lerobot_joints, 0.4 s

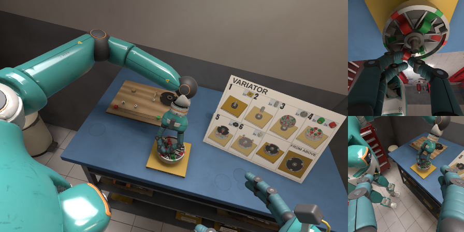R joints 63 52 -16 99 125 -90 50, 404 -97 329, -25 83 -50, 97 25 -5, 126, tips 0 -75 146, 12 74 147, -12 74 147. L joints 82 63 -77 93 -62 80 -6, 419 179 86, -33 -31 -89, 66 -75 2, 2, tips 0 11 145, 12 -12 147, -12 -3 144. Torso joints 481. Base. Camera 217 -133 687, 37 55 -75, 90 -41 14
{"right_j1.pos": 63.3, "right_j2.pos": 51.7, "right_j3.pos": -16.1, "right_j4.pos": 98.8, "right_j5.pos": 124.7, "right_j6.pos": -90.1, "right_j7.pos": 50.2, "right_grip.pos": 100, "right_thumb_x.pos": 0.0, "right_thumb_y.pos": -74.9, "right_thumb_z.pos": 145.6, "right_index_x.pos": 11.5, "right_index_y.pos": 73.6, "right_index_z.pos": 146.7, "right_middle_x.pos": -11.5, "right_middle_y.pos": 73.6, "right_middle_z.pos": 146.7, "left_j1.pos": 82.1, "left_j2.pos": 63.1, "left_j3.pos": -76.6, "left_j4.pos": 93.4, "left_j5.pos": -62.5, "left_j6.pos": 80.1, "left_j7.pos": -6.1, "left_grip.pos": 2, "left_thumb_x.pos": 0.0, "left_thumb_y.pos": 11.4, "left_thumb_z.pos": 144.9, "left_index_x.pos": 11.5, "left_index_y.pos": -12.5, "left_index_z.pos": 146.9, "left_middle_x.pos": -11.5, "left_middle_y.pos": -2.8, "left_middle_z.pos": 144.3, "t1.pos": 480.6, "forward.pos": 0.0, "left.pos": 0.0, "turn_left.pos": 0.0}

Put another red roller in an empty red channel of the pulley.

{"right_j1.pos": 63.3, "right_j2.pos": 51.7, "right_j3.pos": -16.1, "right_j4.pos": 98.8, "right_j5.pos": 124.7, "right_j6.pos": -90.1, "right_j7.pos": 50.2, "right_grip.pos": 100, "right_thumb_x.pos": 0.0, "right_thumb_y.pos": -74.9, "right_thumb_z.pos": 145.6, "right_index_x.pos": 11.5, "right_index_y.pos": 73.6, "right_index_z.pos": 146.8, "right_middle_x.pos": -11.5, "right_middle_y.pos": 73.6, "right_middle_z.pos": 146.8, "left_j1.pos": 81.8, "left_j2.pos": 63.2, "left_j3.pos": -76.6, "left_j4.pos": 93.5, "left_j5.pos": -62.9, "left_j6.pos": 79.5, "left_j7.pos": -6.1, "left_grip.pos": 0, "left_thumb_x.pos": 0.0, "left_thumb_y.pos": 4.6, "left_thumb_z.pos": 141.9, "left_index_x.pos": 11.5, "left_index_y.pos": -2.6, "left_index_z.pos": 143.1, "left_middle_x.pos": -11.5, "left_middle_y.pos": -2.5, "left_middle_z.pos": 144.1, "t1.pos": 480.7, "forward.pos": 0.0, "left.pos": 0.1, "turn_left.pos": 0.0}
